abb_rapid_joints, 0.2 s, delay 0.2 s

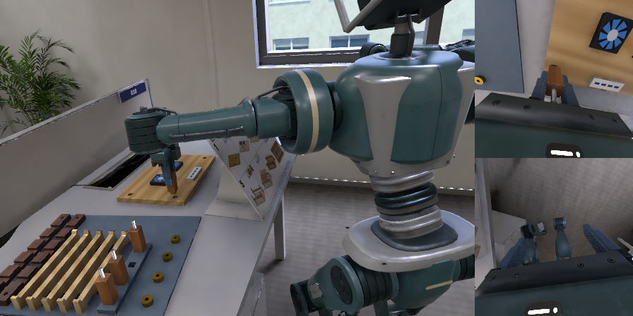R joints 90 43 -80 129 -83 98 -93, 327 -133 209, 0 0 -100, 0 -100 0, 110. L joints 85 85 -97 92 89 -78 70, 389 521 89, 0 0 -100, 89 -45 0, 25. Torso joints 343. Base. Camera -609 477 605, 89 -16 -43, -22 -97 -9
T_ROB_R: MoveAbsJ [90.4,43.4,-79.7,129.4,-83.1,98.0,-93.5], vmax, fine, tool0;
T_ROB_R: g_MoveTo 110.0;
T_ROB_L: MoveAbsJ [84.6,85.1,-96.9,91.7,89.2,-77.7,69.8], vmax, fine, tool0;
T_ROB_L: g_MoveTo 25.1;
Set_torso [343.0];
Set_base [0.0,0.0,0.0];

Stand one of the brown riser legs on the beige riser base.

T_ROB_L: MoveAbsJ [82.9,84.5,-97.7,91.7,88.9,-75.3,70.4], vmax, fine, tool0;
T_ROB_L: g_MoveTo 14.8;
Set_base [0.2,-0.1,0.0];
